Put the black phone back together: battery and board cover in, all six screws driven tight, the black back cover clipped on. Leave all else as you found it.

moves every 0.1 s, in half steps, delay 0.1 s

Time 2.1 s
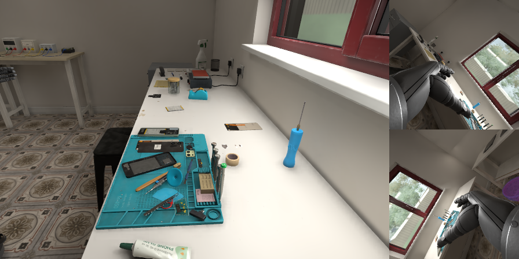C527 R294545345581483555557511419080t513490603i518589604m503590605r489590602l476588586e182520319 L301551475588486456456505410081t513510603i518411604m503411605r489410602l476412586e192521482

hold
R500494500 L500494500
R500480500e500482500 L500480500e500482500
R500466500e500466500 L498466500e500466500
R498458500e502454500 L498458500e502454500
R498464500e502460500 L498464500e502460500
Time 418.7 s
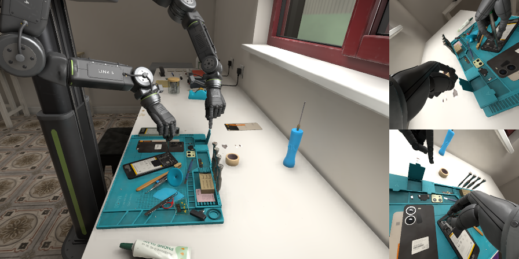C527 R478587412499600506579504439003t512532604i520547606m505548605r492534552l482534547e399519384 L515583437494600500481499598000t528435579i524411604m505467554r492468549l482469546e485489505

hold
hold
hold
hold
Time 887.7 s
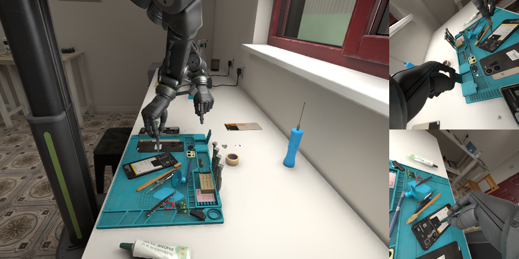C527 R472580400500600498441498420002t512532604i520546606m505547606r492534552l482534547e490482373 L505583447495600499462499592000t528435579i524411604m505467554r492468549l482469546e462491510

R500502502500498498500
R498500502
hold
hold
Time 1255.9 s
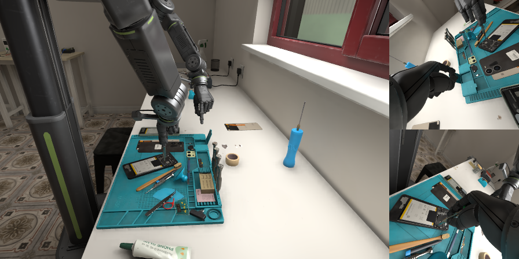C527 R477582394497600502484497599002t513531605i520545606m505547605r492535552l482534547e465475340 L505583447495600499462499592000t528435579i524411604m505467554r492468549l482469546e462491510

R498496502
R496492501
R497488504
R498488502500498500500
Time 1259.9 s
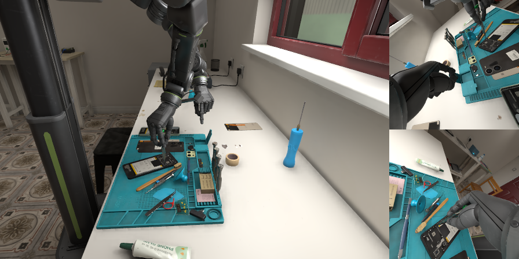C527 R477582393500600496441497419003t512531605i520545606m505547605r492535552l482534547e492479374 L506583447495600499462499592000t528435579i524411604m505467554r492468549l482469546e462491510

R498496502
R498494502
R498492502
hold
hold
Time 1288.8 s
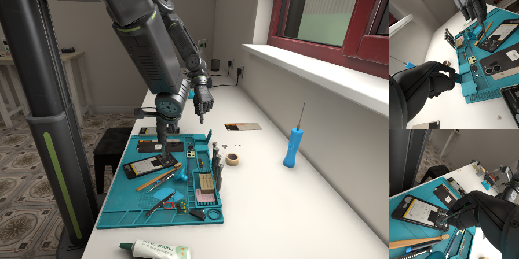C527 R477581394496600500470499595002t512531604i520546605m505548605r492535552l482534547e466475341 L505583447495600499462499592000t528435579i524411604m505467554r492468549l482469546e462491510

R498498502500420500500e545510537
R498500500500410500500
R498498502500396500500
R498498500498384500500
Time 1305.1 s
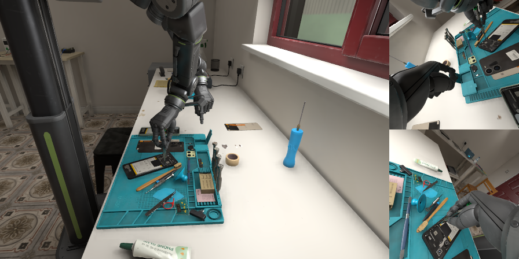C527 R478585394496600491437490423000t512533604i520543605m504547604r491536547l482535543e490484376 L505583447495600499462499592000t528435579i524411604m505467554r492468549l482469546e462491510

R500504498500540500500
R500504498500544498500
R498504498500546498500
R498502498500548498500
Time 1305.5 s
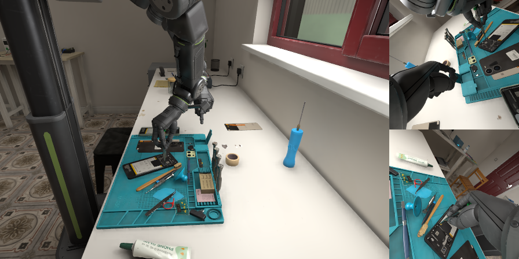C527 R478585394494600492421491439000t511533604i520543605m504547604r491536547l482535543e489484372 L505583447495600499462499592000t528435579i524411604m505467554r492468549l482469546e462491510

R498502498500546500500
R500502498500546500500
R498502498500546500500
R498502498500546500500
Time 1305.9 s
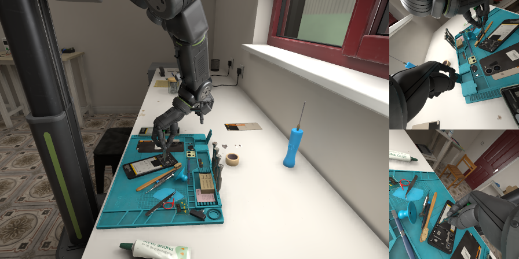C527 R479585393492600494409491461000t511533604i520543605m504547604r491536547l482535543e487484368 L505583447495600499462499592000t528435579i524411604m505467554r492468549l482469546e462491510

R498502498500546500500e489498480
R498502500500544500500
R498502498500538500500
R498502500500530498500
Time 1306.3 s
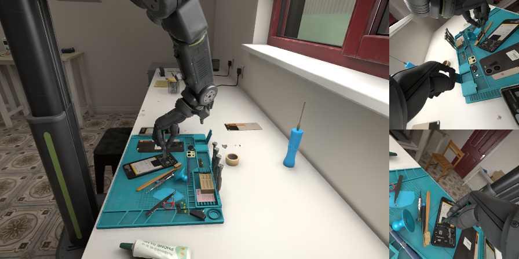C527 R479585393491600496402490484000t511533604i520543605m504547604r491536547l482535543e485484365 L505583447495600499462499592000t528435579i524411604m505467554r492468549l482469546e462491510

R498502500500520498500
hold
hold
hold
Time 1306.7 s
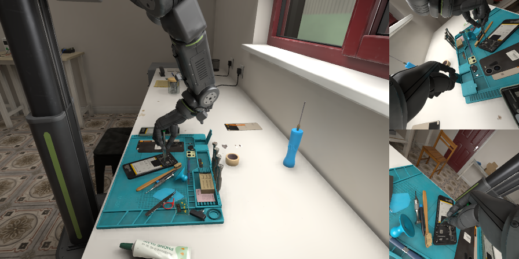C527 R479585393491600497401491492000t512533604i520543605m504547604r491536547l482535543e484483363 L505583447495600499462499592000t528435579i524411604m505467554r492468549l482469546e462491510

R498500502
R498494500
R498488500
R498482502500498500500
R498484502500482500500
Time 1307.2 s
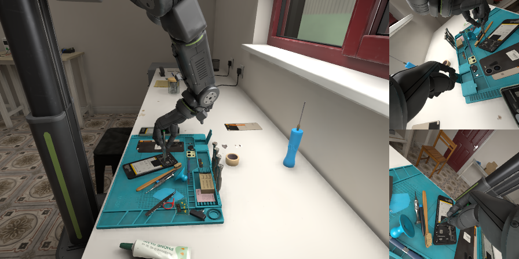C527 R479584393491600497401491492000t512533604i520544605m504547604r491536547l482535543e484482363 L506583446495600499462499592000t528435579i524411604m505467554r492468549l482469546e462491510

R497490504500464500500
R495496505498438500500
R495498505498420500500
R497500508498408498500
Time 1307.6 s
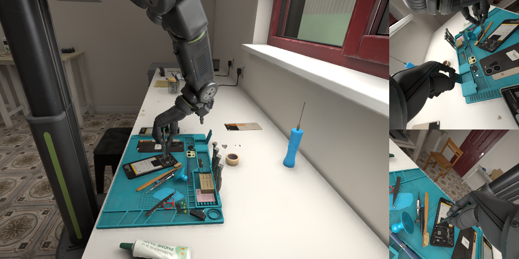C527 R478583393492600495405491471000t512533604i520544605m504547604r491536547l482535543e486482366 L505583447495600499462499592000t528435579i524411604m505467554r492468549l482469546e462491510

R495500507498404498500e527502557
R495500507498414498500e524500552
R495498505498430498500
R497498504498456498500
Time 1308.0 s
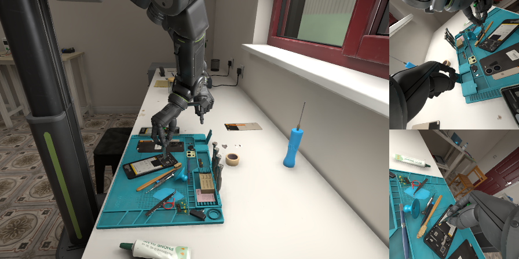C527 R478583394496600492431492428000t512533604i520544605m504547604r491536547l482535543e490482374 L506583447495600499462499592000t528435579i524411604m505467554r492468549l482469546e462491510

hold
R498498502498492500500
hold
hold
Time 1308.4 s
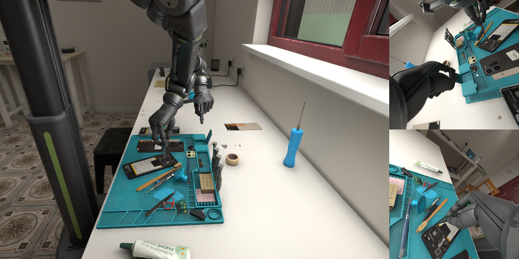C527 R478583394498600491442491419000t512533604i520544605m504547604r491536547l482535543e491482376 L506583447495600499462499592000t528435579i524411604m505467554r492468549l482469546e462491510

hold
hold
R498502500502500500500
R498504500504500501500
R496506499506500501500
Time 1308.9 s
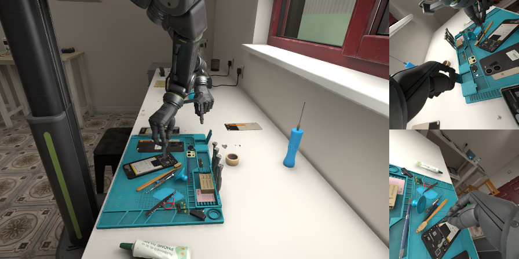C527 R478583394498600491442492419000t512533604i520544605m504547604r491536547l482535543e491482376 L506583447495600499462499592000t528435579i524411604m505467554r492468549l482469546e462491510

R496504499506500503500
hold
hold
R498500502
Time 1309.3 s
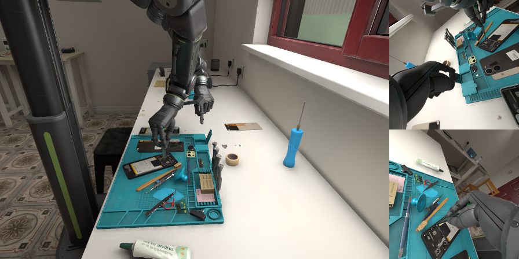C527 R478584394497600494442493419000t512533604i520544605m504547604r491536547l482535543e490482375 L506583447495600499462499592000t528435579i524411604m505467554r492468549l482469546e462491510

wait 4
R498502502
R498506502
R498506502
hold
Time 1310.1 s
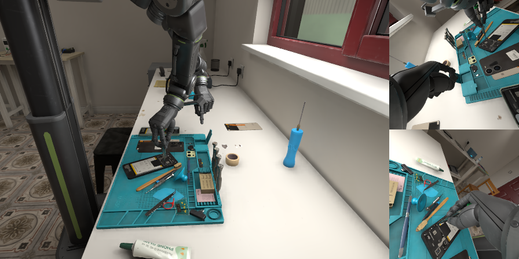C527 R478585394497600494442493419000t512533604i520544605m504547604r491536547l482535543e490483375 L506583447495600499462499592000t528435579i524411604m505467554r492468549l482469546e462491510

Ri499498499m501495498
hold
hold
hold
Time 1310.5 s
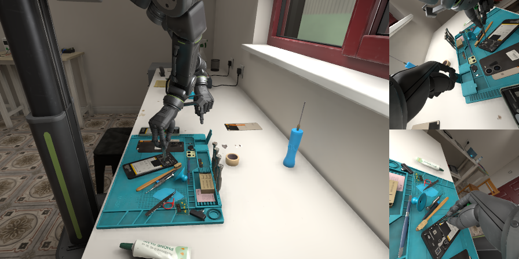C527 R478585394496600494442493419000t512533604i520544605m505547605r491536547l482535543e490483375 L505583447495600499462499592000t528435579i524411604m505467554r492468549l482469546e462491510

R500502500
hold
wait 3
R498504500
R498506500
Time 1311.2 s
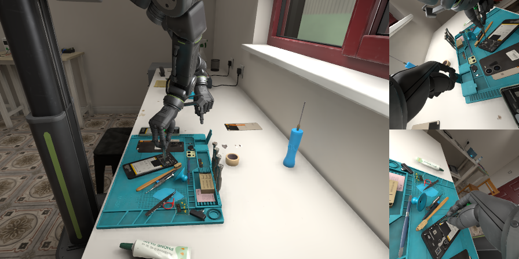C527 R478585394496600494442493419000t512533604i520544605m505547605r491536547l482535543e490483375 L505583447495600499462499592000t528435579i524411604m505467554r492468549l482469546e462491510

hold
R500506500500508498500
R500506500500516498500
R500506498500528498500
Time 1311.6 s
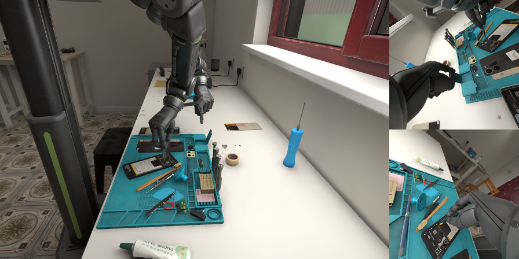C527 R478585394497600494439493421000t512533604i520543605m505547605r491536547l482535543e490483375 L505583447495600499462499592000t528435579i524411604m505467554r492468549l482469546e462491510

R500506498500538500500
R500506498500546500500
R500506498500550500500
R498504498500550500500
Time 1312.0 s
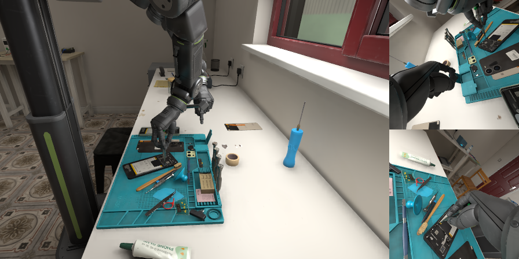C527 R478585394495600495423493436000t511533604i520542605m506548605r491536547l482535543e489484372 L505583447495600499462499592000t528435579i524411604m505467554r492468549l482469546e462491510

R500504498500550498500i500501500
R500504498500550498500
R500504498500550498500
R498504498500550500500
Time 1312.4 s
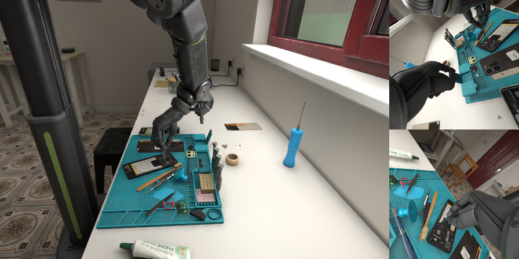C527 R478585394494600496409493459000t510533604i520542604m506549605r491536547l482535543e486484368 L505583447495600499462499592000t528435579i524411604m505467554r492468549l482469546e462491510

R498504500500550500500t503506498i500501501m499493497
R498504500500550500500
R498504500500550500500
R498504498500542500500
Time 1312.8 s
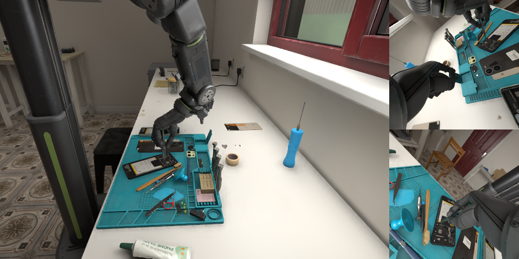C527 R478585394493600498401493485000t511534604i520543605m505548605r491536547l482535543e484484364 L505583447495600499462499592000t528435579i524411604m505467554r492468549l482469546e462491510

R500502498500534498500
R498502500500522498500
hold
Rt502506498i499498499
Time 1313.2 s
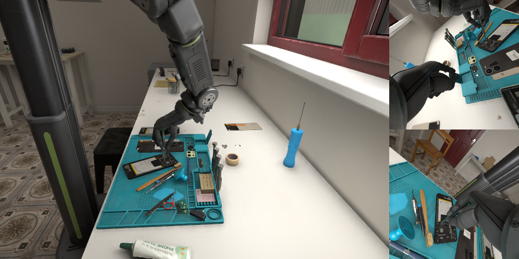C527 R478585393493600499400493500000t512534604i520544605m505548605r491536547l482535543e482483361 L505583447495600499462499592000t528435579i524411604m505467554r492468549l482469546e462491510

hold
hold
R498500500500500500500
R498496500
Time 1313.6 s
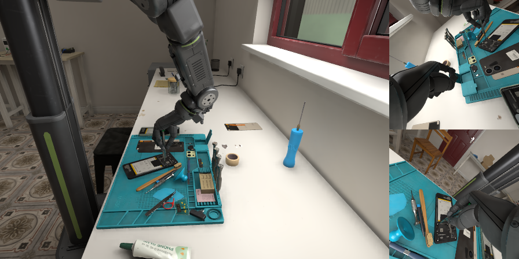C527 R478585393493600499400493501000t512534604i520543605m505548605r491536547l482535543e482483361 L505583447495600499462499592000t528435579i524411604m505467554r492468549l482469546e462491510

R498490500
R498486502500498500500
R498486502500482500500
R498492502500460500500
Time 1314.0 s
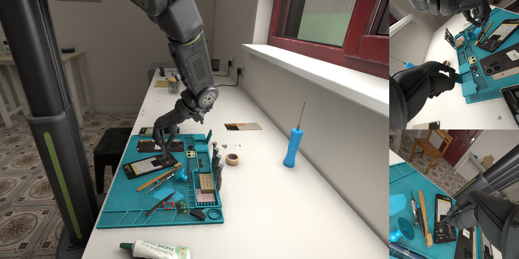C527 R478584393493600499400493499000t513533604i520544605m505547605r491536547l482535543e482482360 L506583446495600499462499592000t528435579i524411604m505467554r492468549l482469546e462491510

R497496504500432500500e526500541
R497500504500412500500
R499500504500398500500
R497500506498394500500
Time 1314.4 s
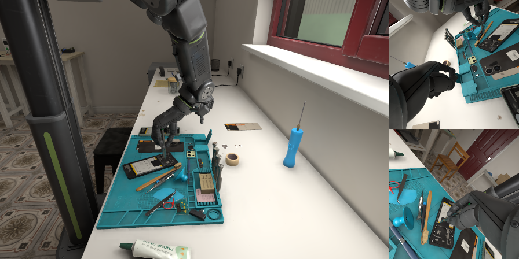C527 R478584393494600497410493458000t513533604i520544605m505547605r491536547l482535543e487482367 L506583447495600499462499592000t528435579i524411604m505467554r492468549l482469546e462491510

R497498506498404500500
R497498504498422498500
R497498504500450500500t500505498
hold
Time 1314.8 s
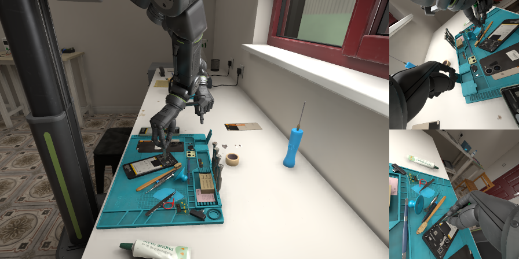C527 R478584394497600494439493421000t513533604i520544605m505547605r491536547l482535543e490483373 L505583447495600499462499592000t528435579i524411604m505467554r492468549l482469546e462491510

hold
hold
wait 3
R498500502
R496502501498500502500
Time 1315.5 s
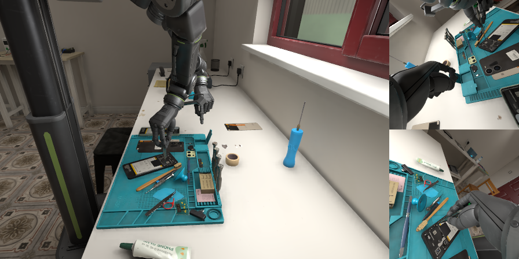C527 R478584394497600494442493419000t513533604i520544605m505547605r491536547l482535543e490483374 L505583447495600499462499592000t528435579i524411604m505467554r492468549l482469546e462491510

R496504501497500504500
R496504501
hold
Rt499506498m500494497
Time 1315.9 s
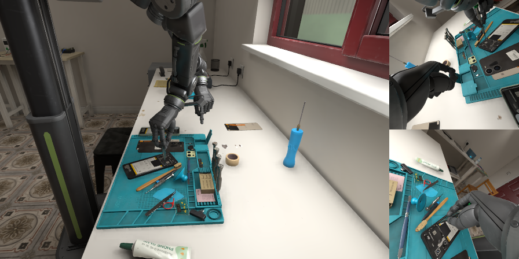C527 R478585394495600493442491419000t513533604i520544605m505547605r491536547l482535543e490484375 L506583447495600499462499592000t528435579i524411604m505467554r492468549l482469546e462491510

hold
hold
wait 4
R498500500
R498504500
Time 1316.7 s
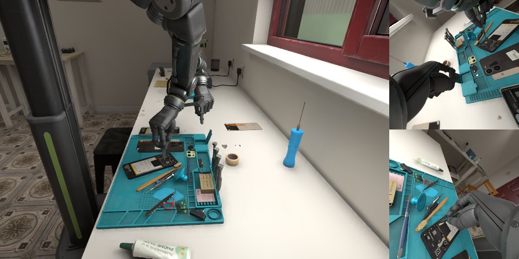C527 R478585394495600493442491419000t512533604i520544605m505547605r491536547l482535543e490484375 L506583447495600499462499592000t528435579i524411604m505467554r492468549l482469546e462491510

R498506502
hold
R498502502
hold
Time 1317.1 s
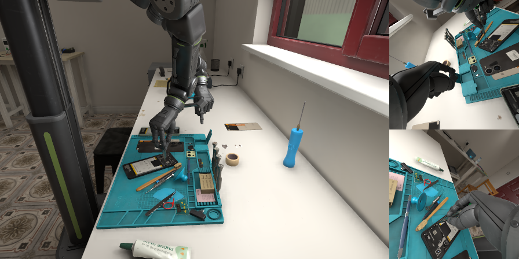C527 R478585394495600493442491419000t512533604i520544605m505547605r491536547l482535543e490484376 L505583447495600499462499592000t528435579i524411604m505467554r492468549l482469546e462491510

hold
hold
hold
hold
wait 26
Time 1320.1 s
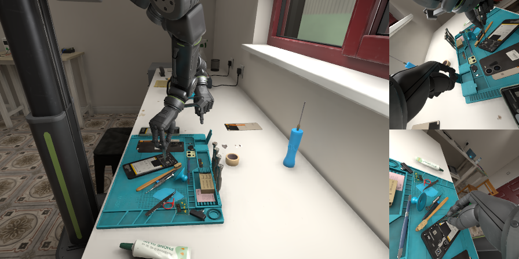C527 R478585394495600493442491419000t512533604i520544605m505547604r491536547l482535543e490484375 L505583447495600499462499592000t528435579i524411604m505467554r492468549l482469546e462491510

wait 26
R498498500
R498496500
R498496502
R496496501
hold
R496496501
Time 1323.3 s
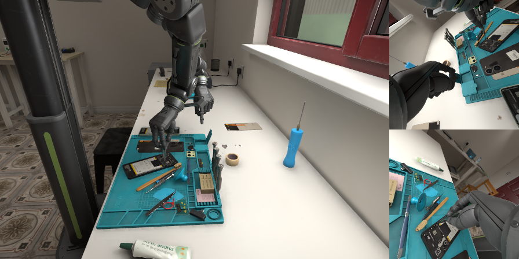C527 R478585394495600493442491419000t512533604i520544605m505547605r491536547l482535543e490484375 L506583447495600499462499592000t528435579i524411604m505467554r492468549l482469546e462491510

hold
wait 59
R500500502
R500502502
R500504502e504502511
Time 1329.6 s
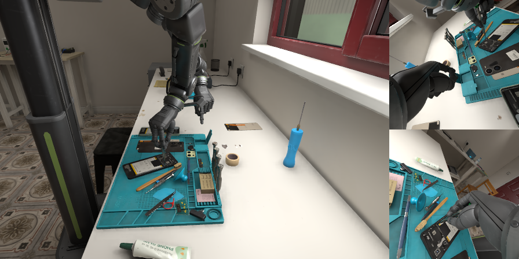C527 R478585394495600493442491419000t512533604i520544605m505547605r491536547l482535543e490484375 L506583447495600499462499592000t528435579i524411604m505467554r492468549l482469546e462491510

R498504500
hold
hold
hold
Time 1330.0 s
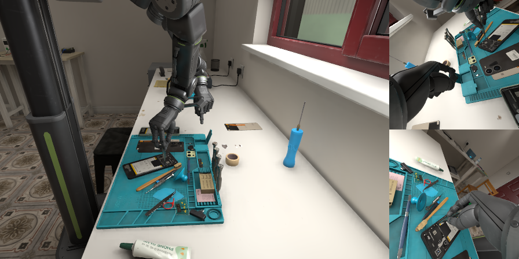C527 R478585394495600493442491419000t512533604i520544605m505547604r491536547l482535543e490484376 L505583447495600499462499592000t528435579i524411604m505467554r492468549l482469546e462491510

hold
hold
hold
hold
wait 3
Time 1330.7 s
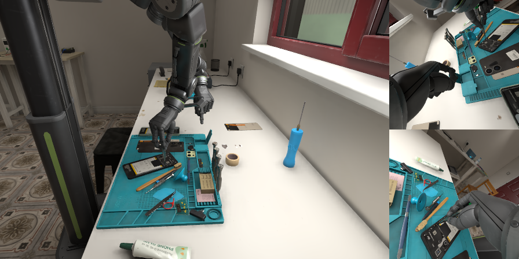C527 R478585394495600493442491419000t512533604i520544605m505547604r491536547l482535543e490484376 L505583447495600499462499592000t528435579i524411604m505467554r492468549l482469546e462491510

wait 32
Ri499497499m500495498
hold
hold
hold
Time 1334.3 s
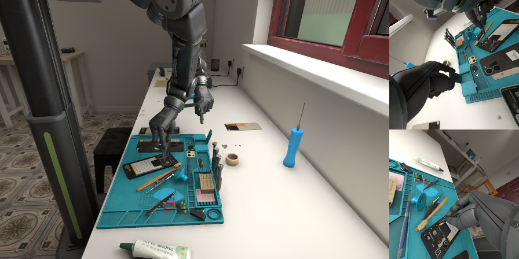C527 R478585394495600493442491419000t512533604i520544605m505547605r491536547l482535543e490484376 L505583447495600499462499592000t528435579i524411604m505467554r492468549l482469546e462491510

hold
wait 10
R498498502
R498496502
hold
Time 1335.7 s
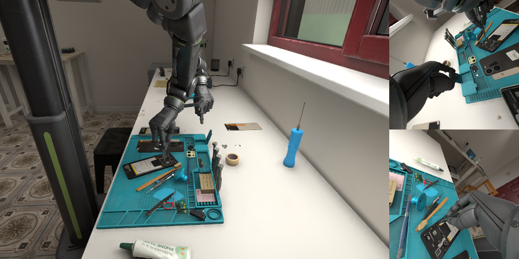C527 R478585394495600493442491419000t512533604i520544605m505547605r491536547l482535543e490484376 L505583447495600499462499592000t528435579i524411604m505467554r492468549l482469546e462491510

R498496502
hold
R498496502
hold
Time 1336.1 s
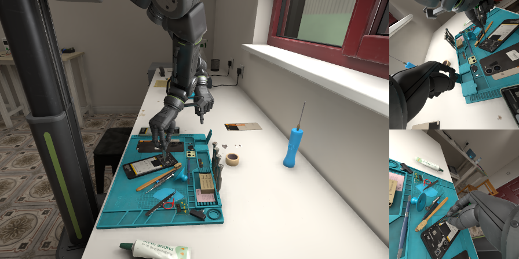C527 R478585394495600493442491419000t512533604i520544605m505547605r491536547l482535543e490484376 L506583447495600499462499592000t528435579i524411604m505467554r492468549l482469546e462491510

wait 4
R498500502
R498504502
hold
hold
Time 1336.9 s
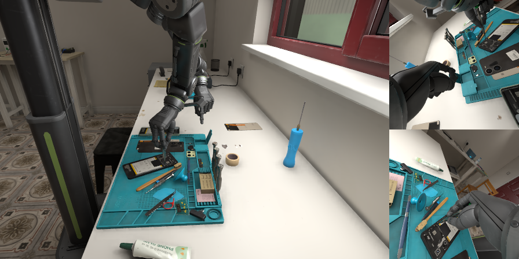C527 R478585394495600493442491419000t512533604i520544605m505547605r491536547l482535543e490484376 L506583447495600499462499592000t528435579i524411604m505467554r492468549l482469546e462491510

hold
hold
hold
hold
hold
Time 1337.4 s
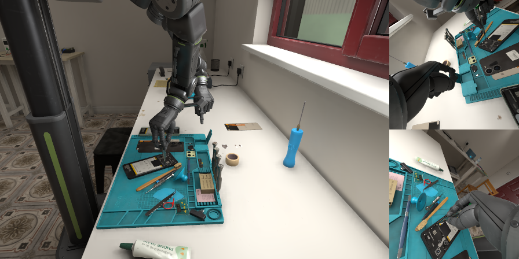C527 R478585394495600493442491419000t512533604i520544605m505547605r491536547l482535543e490484376 L505583447495600499462499592000t528435579i524411604m505467554r492468549l482469546e462491510

R498496502
R498494502
hold
R496494501
hold
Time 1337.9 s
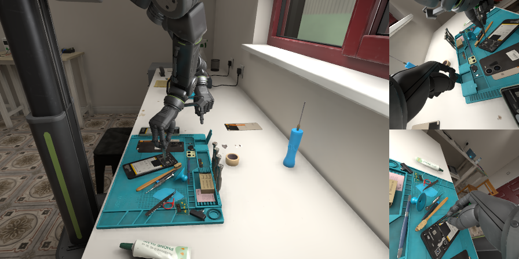C527 R478585394495600493442491419000t512533604i520544605m505547605r491536547l482535543e490484376 L506583446495600499462499592000t528435579i524411604m505467554r492468549l482469546e462491510

hold
hold
hold
hold
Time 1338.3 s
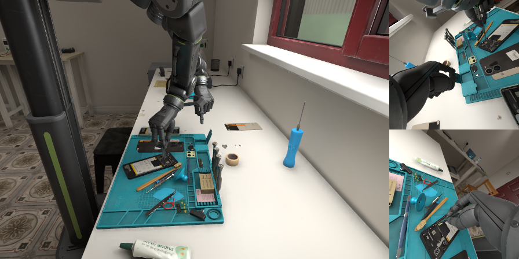C527 R477584394495600493442491419000t512533604i520544605m505547605r491536547l482535543e490483376 L506583447495600499462499592000t528435579i524411604m505467554r492468549l482469546e462491510

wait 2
R500500500
hold
R500502500
R498504502
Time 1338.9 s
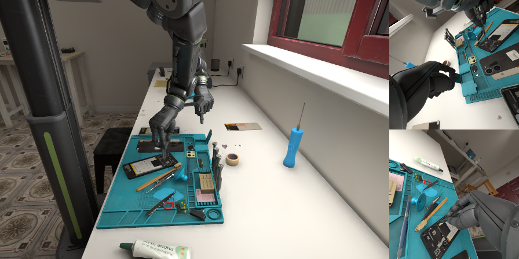C527 R478585394495600493442491419000t512533604i520544605m505547605r491536547l482535543e490484376 L506583447495600499462499592000t528435579i524411604m505467554r492468549l482469546e462491510

R498504502
hold
hold
hold
